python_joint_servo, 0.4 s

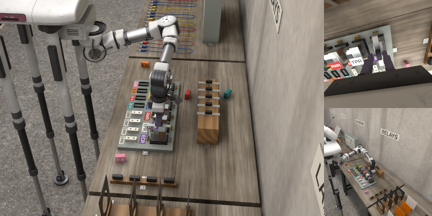R joints -16 104 91 114 77 83 83, 574 -297 132, -1 0 -100, 0 -100 0, 28. Torso joints 673. Base. Camera 731 -1653 1312, -8 77 -63, 100 10 -1
arm.servo_j([-0.279, 1.818, 1.592, 1.989, 1.345, 1.455, 1.447])
arm.gripper.move(0.028)
torso.move(0.673)
base.move(0.000, 0.000, 0.000)

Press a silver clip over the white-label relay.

arm.servo_j([-0.356, 1.824, 1.563, 1.876, 1.319, 1.507, 1.627])
arm.gripper.move(0.030)
